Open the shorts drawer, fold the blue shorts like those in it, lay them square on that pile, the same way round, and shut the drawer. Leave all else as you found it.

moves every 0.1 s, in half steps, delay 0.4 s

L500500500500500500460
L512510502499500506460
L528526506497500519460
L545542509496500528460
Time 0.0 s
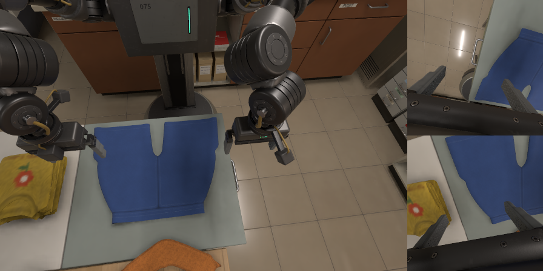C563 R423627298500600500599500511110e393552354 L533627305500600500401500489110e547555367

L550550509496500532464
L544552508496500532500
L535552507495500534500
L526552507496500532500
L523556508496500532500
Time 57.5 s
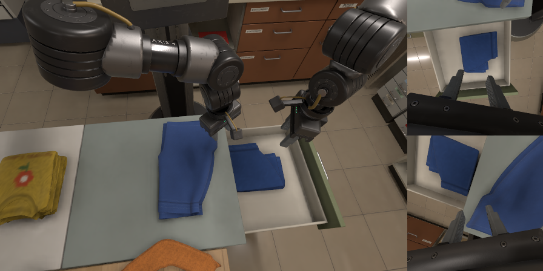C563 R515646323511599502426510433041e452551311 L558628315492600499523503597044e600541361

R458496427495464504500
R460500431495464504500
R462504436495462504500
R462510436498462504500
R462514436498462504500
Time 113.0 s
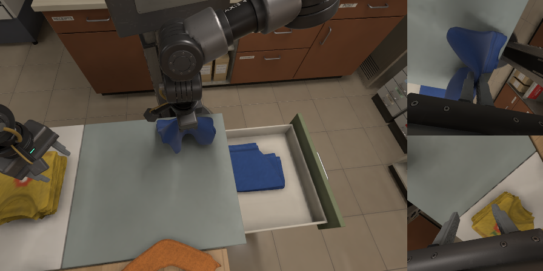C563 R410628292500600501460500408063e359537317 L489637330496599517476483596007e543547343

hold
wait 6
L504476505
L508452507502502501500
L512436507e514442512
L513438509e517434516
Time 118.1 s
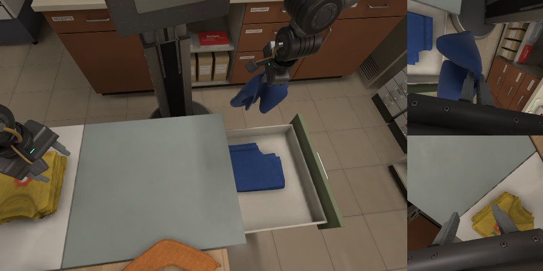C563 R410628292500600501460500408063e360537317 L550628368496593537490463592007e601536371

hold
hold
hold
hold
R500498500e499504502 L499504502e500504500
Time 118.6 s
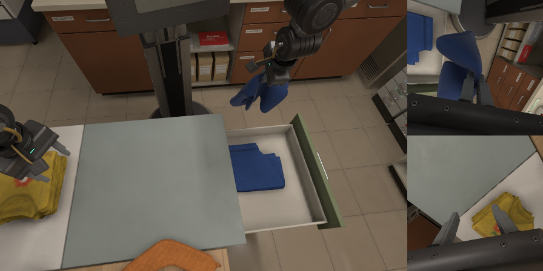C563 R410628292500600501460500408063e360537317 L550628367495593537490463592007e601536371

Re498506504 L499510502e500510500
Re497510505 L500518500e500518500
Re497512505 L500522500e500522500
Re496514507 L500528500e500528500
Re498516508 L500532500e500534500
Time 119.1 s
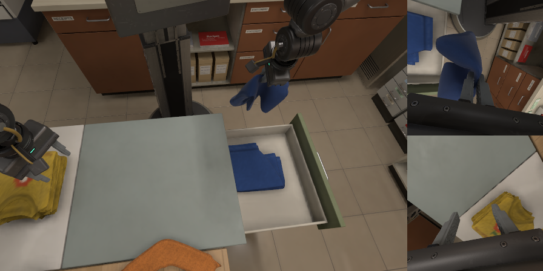C563 R410628292500600501460500408063e359537317 L550628368495593537490463592007e601536371

Re497520510 L500538500e500538500
Re497522510 L500542500e501542503
R500498500e499524511 L500546500e500546500
Re499524511 L500546500e502548501
Re500526509 L500548500e500548500
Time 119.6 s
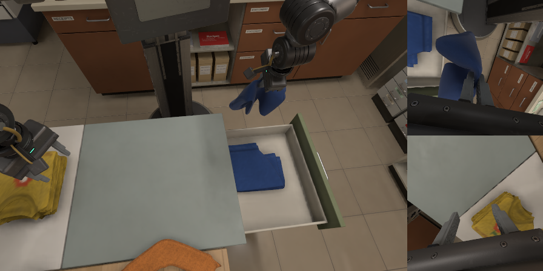C563 R410628292500600500460500408063e359540318 L550635368495593537490463592007e601542371

Re501526510 L499550502e500550500
Re501526510 L499548502e500548500
Re501524510 L500546500e502548501
Re503520511 L502544501e502546501
Re505514512 L502542501e502542501
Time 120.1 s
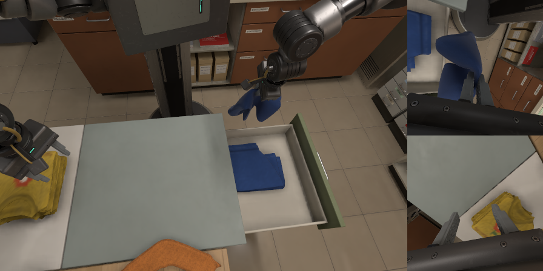C563 R410627292500600500460500408063e358546320 L550646368495593537490463592007e601553371

Re505508512 L500538500e500538500
R500500500e505506512 L500532500e500532500
Re505504512 L500528500e500528500
R499502502 L500522500e500522500
L499516502e500518500
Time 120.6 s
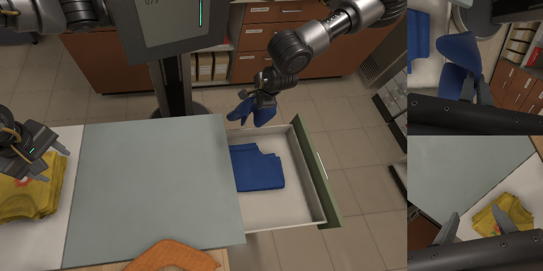C563 R410627292500600500460500408063e359551323 L550657368495593537490463592007e601564371

R500502500 L499510502
hold
L500500500
hold
hold
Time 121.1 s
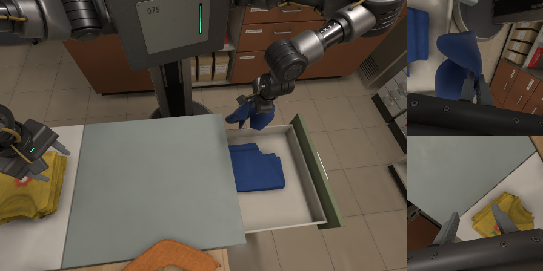C563 R410627292500600500460500408063e360553325 L550662368495593537490463592007e601571371

hold
hold
hold
L500500500
hold
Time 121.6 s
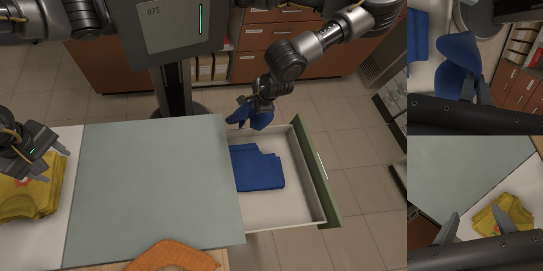C563 R410628292500600501460500408063e360553325 L550663368495593537490463592007e601571371

hold
hold
hold
L501500503
L498502517503500499500
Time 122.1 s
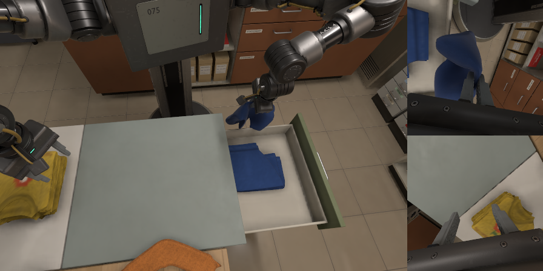C563 R410628292500600501460500408063e360553325 L550663368495593537490463592007e601571371

L496504532504500500500
L497508539506500501500
L499512536508498502500
L498518529509500500500
L498522521507500499500
L497528514504500500500
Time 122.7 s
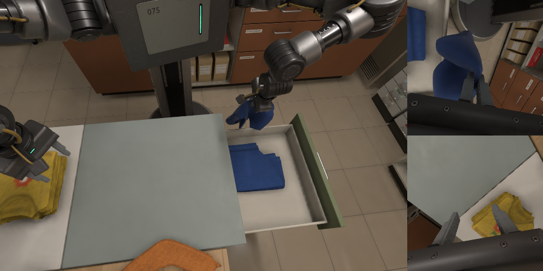C563 R410628292500600501460500408063e360553325 L550663370496592538490462592007e602572371

L499534511504500500500
L501534507504500500500
L500532504504500500500
L501524494504500502500
L500518487
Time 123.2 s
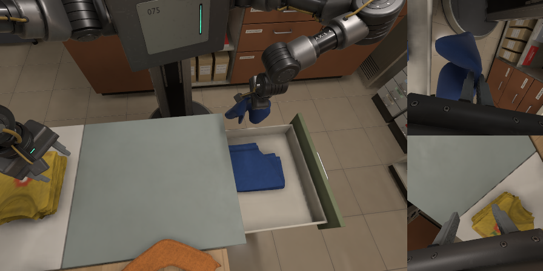C563 R410628292500600501460500408063e360553325 L549667376495590543489457590007e603577371

L503512474
L504512468
L505510462e481498485
L504510459503500499500
L504508459
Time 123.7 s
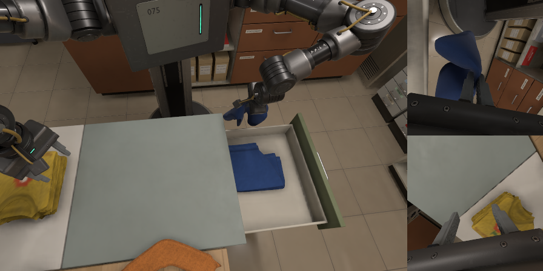C563 R410628292500600501460500408063e360553325 L550675376494589546490454588007e602583368

L505506462
L506506464
L505506466
L504506468
L503506465
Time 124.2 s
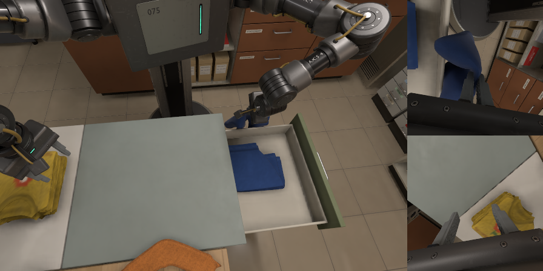C563 R410628292500600501460500408063e360553325 L551677367495588547489453588007e597583364

L503506465
L504504463
L505504466
L505504466
L505506466
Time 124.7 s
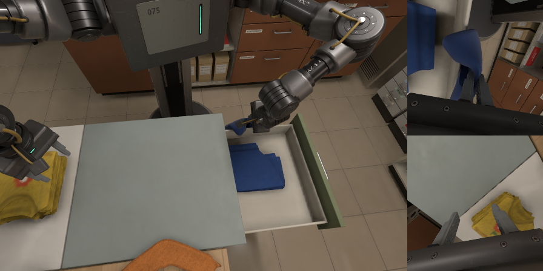C563 R410628292500600501460500408063e360553325 L552679359495588547489453588007e594584361

L504506463
L504506463497500501500
L504506463496500500500
L503508465496500500500
L503510465496500500500
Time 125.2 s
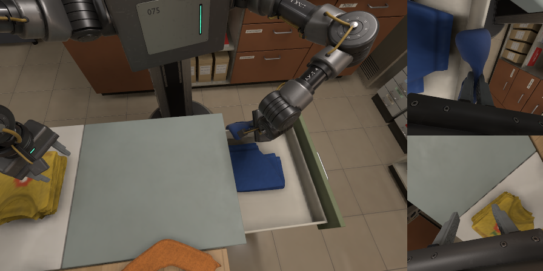C563 R410628292500600500460500408063e360553325 L553680351495588547490453588007e589585358

L505510466496500500500
L506510464494500499500
L506510464
L505510466496500500500
L502506479
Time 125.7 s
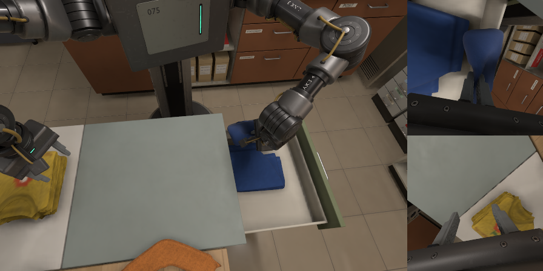C563 R410628292500600501460500408063e360553325 L553682342494589545489455589007e585586355

L501502489498500499500
hold
hold
hold
hold
